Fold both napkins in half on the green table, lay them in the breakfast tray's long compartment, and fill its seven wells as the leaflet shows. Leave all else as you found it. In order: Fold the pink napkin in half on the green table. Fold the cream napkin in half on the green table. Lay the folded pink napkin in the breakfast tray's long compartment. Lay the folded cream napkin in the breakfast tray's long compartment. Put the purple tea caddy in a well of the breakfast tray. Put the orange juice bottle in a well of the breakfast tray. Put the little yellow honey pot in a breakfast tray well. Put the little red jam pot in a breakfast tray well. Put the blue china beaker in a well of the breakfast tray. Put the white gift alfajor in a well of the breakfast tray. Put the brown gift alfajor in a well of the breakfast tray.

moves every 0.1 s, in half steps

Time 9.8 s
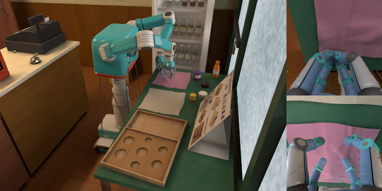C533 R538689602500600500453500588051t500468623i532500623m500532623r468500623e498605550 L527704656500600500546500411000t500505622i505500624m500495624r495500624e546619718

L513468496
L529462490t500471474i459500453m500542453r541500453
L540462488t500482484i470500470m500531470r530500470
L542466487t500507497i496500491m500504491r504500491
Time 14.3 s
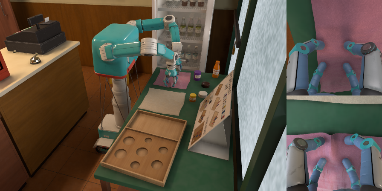C533 R543706600500600500454500589053t500468623i534500623m500534623r468500623e503616550 L556706644501600500547500412051t500532623i533500623m500468624r465500623e547627712

R500500500 L500500500500500500500m500501499r504500500
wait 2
Ri497500500 Lm500499500r504500499
hold
Ri496500500r499500500 Lr504500499
L501500501
Rt500504500i494500500m500496500r504500500 Lt500496500i496500500m500504500r506500500
R500502500r505500500 L500502500i495500500r505500500
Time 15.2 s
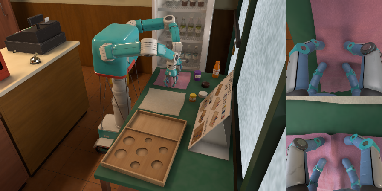C533 R543706600500600500454500589051t500468623i533500623m500533623r467500623e503616550 L556706644501600500547500412051t500532623i532500623m500468623r467500623e547627712

Rt500504500m500496500 Lt500496500i495500500m500504500
Rt500504500i499500499m500496500r505500500 L501502501t500496500i495500500m500504500r501500500
Rt500504500m500496500r505500500 Lt500496500i495500500m500504500r499500500
Rt500504500i499500500m500496500r505500500 Lt500496500i495500500m500504500
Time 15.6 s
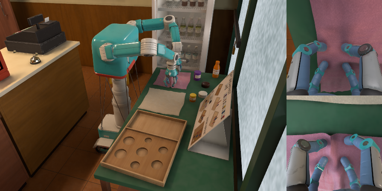C533 R543706600500600500454500589040t500474623i533500623m500527623r473500623e503616550 L556706644500600500547500412039t500526623i527500623m500474623r467500623e547627712

Rt500504500i499500500m500496500r505500500 Lt500496500i494500500m500504500
Rt500504500i499500500m500496500r505500500 Lt500496500i494500500m500504500
Rt500504500m500496500r506500500 Lt500496500i493500499m500504500r501500500
Rt500504500m500496500 Lt500496500i498500499m500504500r501500500
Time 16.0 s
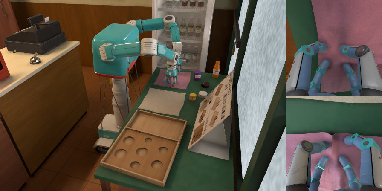C533 R543706600501600500454500589030t500479623i534500623m500523623r475500624e503616550 L556706644501600500547500412030t500521623i525500624m500478623r466500623e547627712

Rt500504500m500496500r501500499 Lt500496500i499500499m500504500r501500500
Rt500504500m500496500 Lt500496500m500504500
Rt500504500m500496500 Lt500496500m500505500
Rt500504500m500495500 Lt500496500m500505500
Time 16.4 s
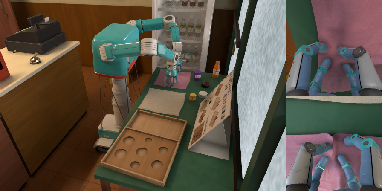C533 R543706600501600500454500589021t500484623i533500623m500519623r476500623e503616550 L556706644501600500547500412020t500516623i524500623m500482623r466500623e547627712

Rt500504500i501500500 Lt500496500m500505500
Rt500504500m500495500 Lt500496500m500505500
Rt500504500m500499500 Lt500496500m500501500
Rt500504500 Lt500496500
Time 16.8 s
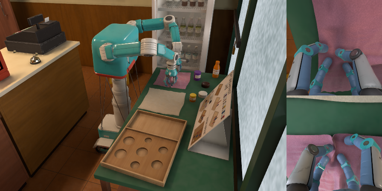C533 R543706600500600500454500589015t500489623i534500623m500517624r476500623e503616550 L556706644501600500547500412013t500511623i524500623m500485624r466500623e547627712

Rt500505500 Lt500496500
Rt500505500 Lt500495500
Rt500505500 Lt500495500
Rt500505500 Lt500495500
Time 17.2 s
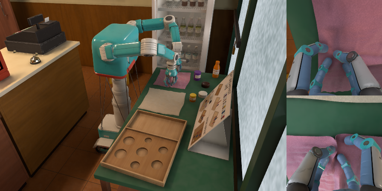C533 R543706600500600500454500589010t500494623i534500623m500518623r476500623e503616550 L556706644501600500547500412008t500506623i524500623m500484624r467500623e547627712

Rt500505500 Lt500495500
Rt500506499 Lt500495500
Rt500504498i496500500m500494498r504500499 Lt500498498i496500499m500505498r504500499
Rt500507495i488500497m500487494r511500496 Lt500494496i489500496m500512495r512500497
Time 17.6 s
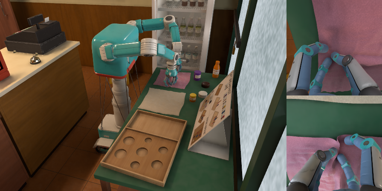C533 R543706600501600500454500589004t500499623i533500623m500517623r477500623e503616550 L556706644501600500547500412002t500500623i523500623m500484623r467500623e547627712

Rt500510493i482500495m500482491r517500493 Lt500491493i483500493m500518491r518500494
Rm500485492 Li485500494m500515492r517500495
Rt500509494m500485492 Lt500500502i504500504m500500502r497500503
Rt500510494i495500499m500484492r505500498 Li504500505m500501502r497500504
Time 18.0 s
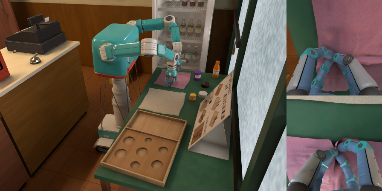C533 R543706600500600500454500589000t500501622i517500618m500513622r490500618e503616550 L556706644501600500547500412000t500499622i512500620m500490622r480500620e547627711

Li502500503m500502501r498500503
Li497500501m500505500r503500501
R500498500t500511494m500483492r505500498 L500498500i496500500r504500500
Li496500500m500506499r505500500
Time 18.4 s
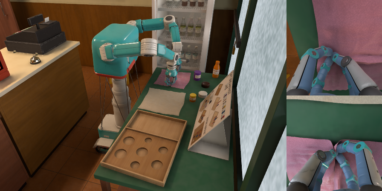C533 R543706600500600500454500589000t500501622i515500618m500513622r490500618e503616550 L556706644501600500547500412000t500500624i513500623m500490624r478500623e547627711

Li495500500m500507499r505500500
Rt500512493i499500500m500482491r506500498 Li495500500m500509500r505500500
Li494500500m500510501r506500500
Li493500499m500505498r506500499
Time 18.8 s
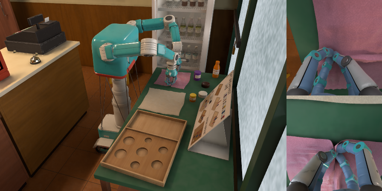C533 R543706600500600500454500589000t500501623i514500618m500513623r490500619e503616550 L556705644501600501547500412000t500502625i510500625m500492627r482500624e547626711

Ri498500499m500481490r507500496 Li491500499m500503496r507500499
R497496500 L500500500i490500500r508500499
R497488500 L500492500i489500499
R497474500r507500497 L499478499r508500499
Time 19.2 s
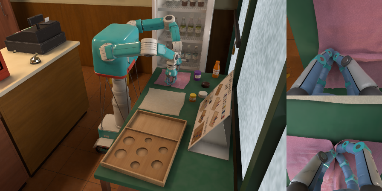C533 R543705600500600500454500589000t500501623i514500618m500513623r491500619e503616550 L556705644501600501547500412000t500502625i509500628m500491625r487500625e547626712

R500460500 L500462500r508500498
R499460501 L499458501r509500498
R499470501r507500496 L497470503t500492496i485500494m500510495r510500495
R499482501 L497482500t500488493i477500489m500516491r516500491
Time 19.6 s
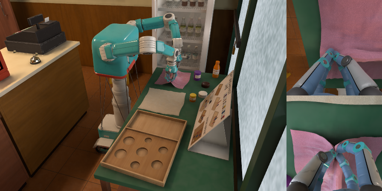C533 R543698600500600500454500589000t500501623i514500618m500513623r491500619e501612549 L556698644501600500547500412000t500502625i508500629m500492624r488500626e547623713

Lt500484490i471500484m500521487r521500486
Lm500519488
Li473500485
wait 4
L499500499
hold
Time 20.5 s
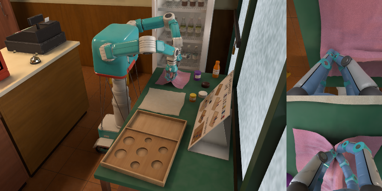C533 R543698600500600500454500589000t500501623i514500618m500513623r491500619e501612549 L556697644501600500547500412000t500502625i507500628m500494624r489500625e547622713

L499498501
hold
hold
hold
R494490500 L496490501
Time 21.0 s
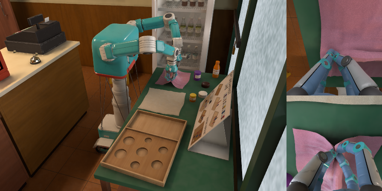C533 R543698600500600500454500589000t500501623i514500618m500513623r491500619e501612549 L556697644501600500547500412000t500502625i507500628m500494624r489500625e547622713

R489480502 L490480504
R483468505 L481468506
R477462507e487474498 L477462507
R480468507e489476499 L481468506
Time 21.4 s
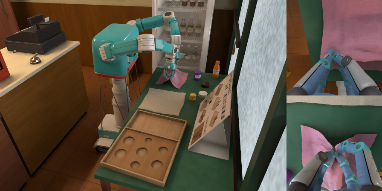C533 R540692601500600500454500589000t500501623i514500618m500513623r491500619e499608548 L553692645501600500547500412000t500502625i507500628m500494624r489500625e546619714

R486476505e492484500 L487476504
L491488502
L496494501
hold
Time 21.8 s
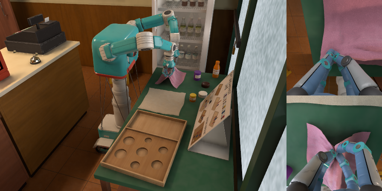C533 R538689601500600500454500589000t500501623i514500618m500513623r491500619e498606548 L551689645501600500547500412000t500502625i507500628m500494624r489500625e546617715

hold
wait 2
R491488502 L493488501499500501500
R484476506 L486478505
R471458510 L471460510
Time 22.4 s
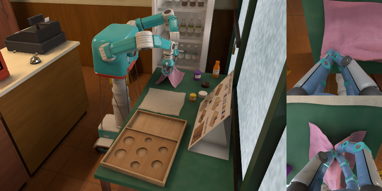C533 R536686602500600500454500589000t500501623i514500618m500513623r491500619e497605548 L549686646500600500547500412000t500502625i507500628m500494624r489500625e545616716

R460446512 L460444512
R454440515 L454438515
R452440516e472460499 L452442516
R452444516e472460499 L452444516
